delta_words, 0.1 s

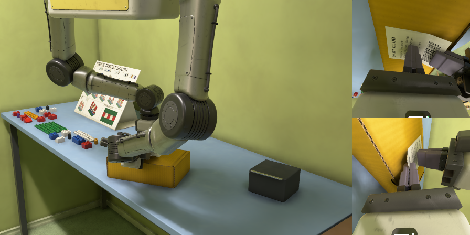R -104 467 1215, 30 42 85, 14 -91 40, 0. L -84 462 1269, 0 100 0, -34 0 -94, 0. Base. Camera 556, 0 27 96, 100 -1 0

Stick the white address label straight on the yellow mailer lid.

R up 2 open 15 L left 1 down 11 near 3 B500500500
